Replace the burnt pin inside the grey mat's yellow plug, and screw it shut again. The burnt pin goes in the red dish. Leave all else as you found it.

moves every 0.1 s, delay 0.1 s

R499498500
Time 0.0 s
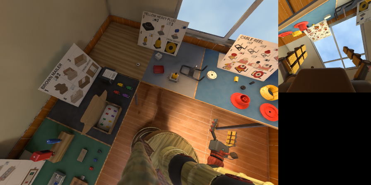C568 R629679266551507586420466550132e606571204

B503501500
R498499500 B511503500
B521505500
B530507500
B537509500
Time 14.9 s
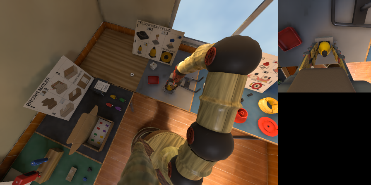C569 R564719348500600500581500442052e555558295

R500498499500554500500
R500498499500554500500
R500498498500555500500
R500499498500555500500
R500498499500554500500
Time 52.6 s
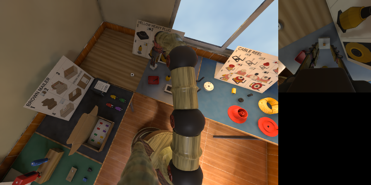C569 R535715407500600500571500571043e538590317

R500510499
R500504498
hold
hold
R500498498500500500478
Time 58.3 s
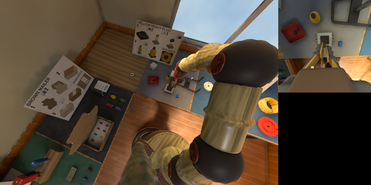C569 R563706345500600500593500463008e553551284

R501498498
hold
hold
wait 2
R500499499
R500502499
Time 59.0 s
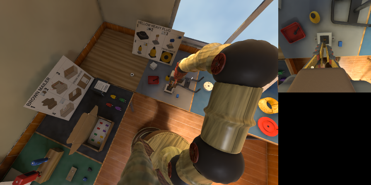C569 R563706345500600500593500463008e553551284

R500504499
R500504498
R501504498
R501504498
R501504498
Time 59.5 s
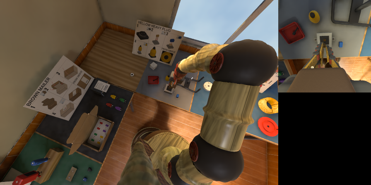C569 R563709345500600500593500463008e553553286

R500504499
R500503499
R500502499
R500500498
R500500497
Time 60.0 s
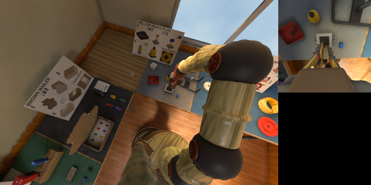C569 R563711345500600500593500463008e554554287

hold
R501498498
R501498499
R500498500
hold
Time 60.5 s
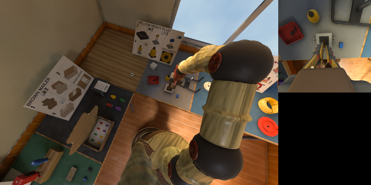C569 R563712345500600500593500463008e554554287

R499499499
R499499498
R500499498
R501500498
R501503498
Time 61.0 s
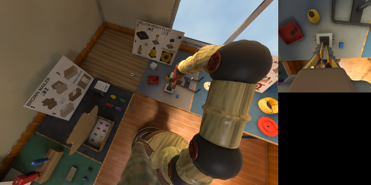C569 R563712345500600500593500463008e554555288

R500504499500499500500
R500504499500497500500
R500504499500495500500
R500505498501495500500
R500504498501496500500
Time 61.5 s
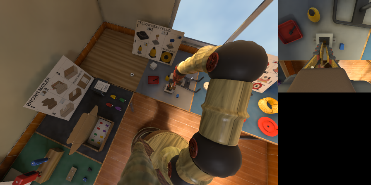C569 R563715345500600500595500468008e554557289

R500504498
R500504499
R500505499500501500500
R500504499500503500500
R500504499500506500500
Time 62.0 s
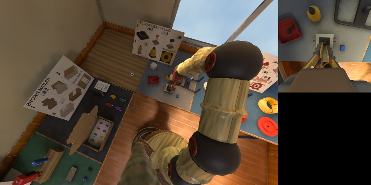C569 R563718345500600500595500468008e554559291

R500503499500506500500
hold
R500498499500500500500
hold
hold
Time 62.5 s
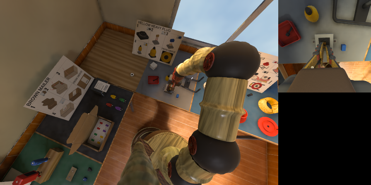C569 R563719345500600500593500464008e554559292

hold
hold
hold
R500498498500500500517
hold
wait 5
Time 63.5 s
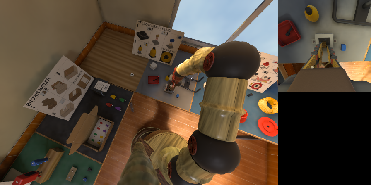C569 R563719344500600500593500464024e554559292

hold
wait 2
R500492499
R502485498501500500510
R513482491
R525485482
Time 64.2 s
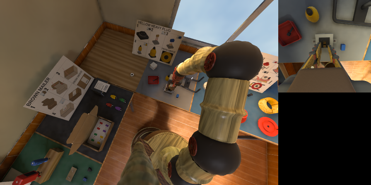C569 R564716344500600500593500464026e555556288

R535494476
R537502476500501500500
R531511478499501500500
R523514485
R512514491
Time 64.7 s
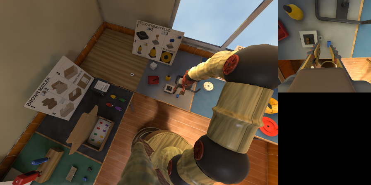C569 R580717334500600500593501463036e565556286

R505510496
R501504498
hold
hold
hold
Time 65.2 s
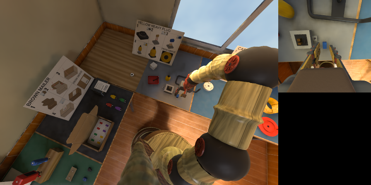C569 R582721332500600500593500463036e566558287

hold
R500499499
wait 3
R500503498500500500492
R500508498500499500500
R500512498
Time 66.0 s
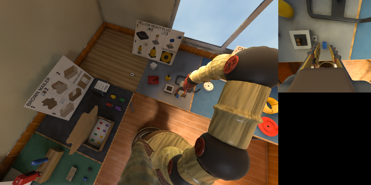C569 R582723332500600500593500463036e566559288

R500512499
R500511499501500500500
R500508498
R500503498
hold
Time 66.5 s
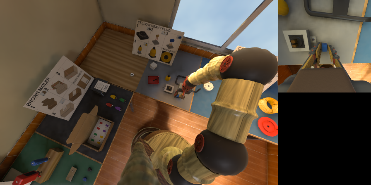C569 R582728332500600500593500464028e567563290

hold
R500499499500500500472
hold
hold
hold
hold
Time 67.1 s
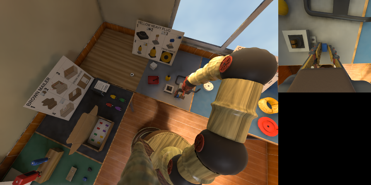C569 R582728332500600500593500464024e567563291

hold
hold
R500498499
hold
hold
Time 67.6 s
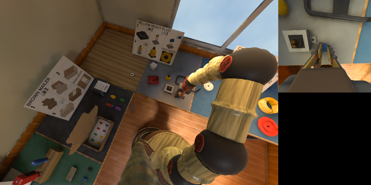C569 R582728332500600500593500464017e567563291

hold
hold
R500492499
R499484499
R497474501500500498500
R492468505499500495500
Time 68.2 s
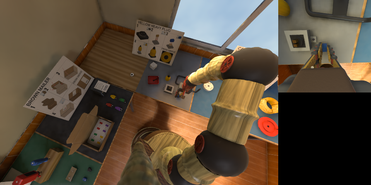C569 R582724332500600500593500464017e566559288

R482466515498500490500
R471470524497501486500
R466480528497501485500
R468489527498500487500
R475496521499500491500
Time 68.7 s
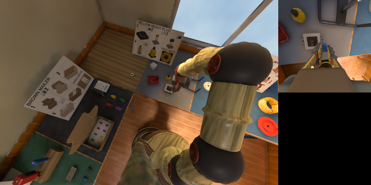C569 R570711343520598496591480464017e548556289

R481500515500500494500
R489503508
R495505502
R498504499
hold
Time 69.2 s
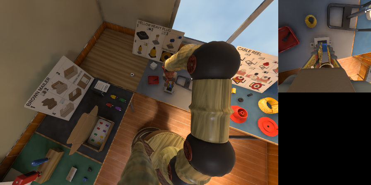C569 R563713348528596495589473464017e543560292

hold
R500498499
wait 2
R500500499
R500502499
R500503499
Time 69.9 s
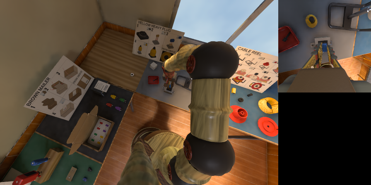C569 R563714349527596495589473464017e543560292

R500503499500500499500
R500502498
R500500496
R500499495
R499499495
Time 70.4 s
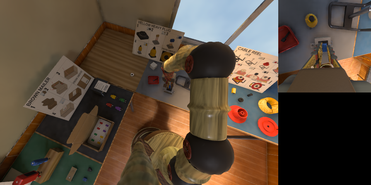C569 R563715348528596495589472464017e543561293

R499500496
R499500496
hold
R500500499
R501500501
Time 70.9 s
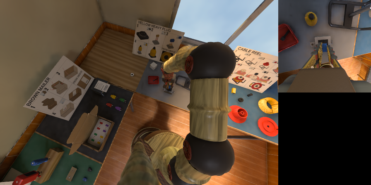C569 R562715348528596495589472464017e542561293

R502500503
R503500503
R502500503
R502499502500500501500
R502498501500500503500
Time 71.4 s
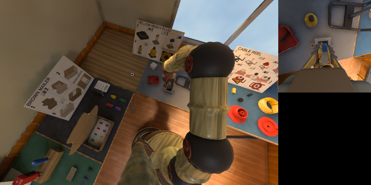C569 R563716349528596494589472464017e543562294

R503499499501500505500
R504499497501500506500
R504499496501501507500
R504500496501501507500
R503499497500500506500
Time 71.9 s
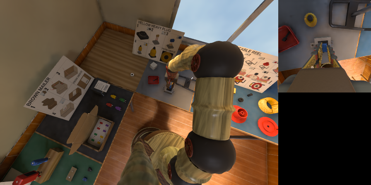C569 R565716348517598495591482463017e548560293

R502500497500500505500
R501501498501500505500
R500502498502500505500
R500503498502500506500
R500503498502500506500
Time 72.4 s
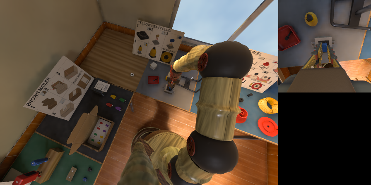C569 R565717348508600497592492463017e552560292

R501502498502500506500
R500501499502500505500
R500500499502500504500
hold
hold
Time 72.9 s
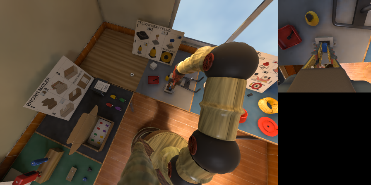C569 R565719348500600500593500463017e555560292

hold
R500498499500500500515
hold
hold
hold
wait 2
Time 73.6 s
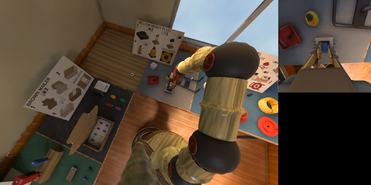C569 R565719348500600500593500463030e555560292

hold
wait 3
R500492499
R500484500500498500500
R500475504500489500500
R500471510500478500528
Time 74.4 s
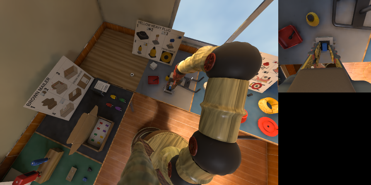C569 R565715348500600500594500465032e554557290

R500474521500464500500
R500482530500453500500
R501491534500448500500
R501495533500448500500
R501498529500452500500
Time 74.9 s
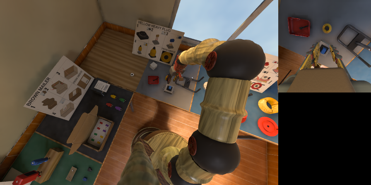C569 R565706361500600500593500537048e554559293

R500500526501458501500
R500504523501466501500
R500507519501473500500
R500509512501481500500
R500508506501488500500
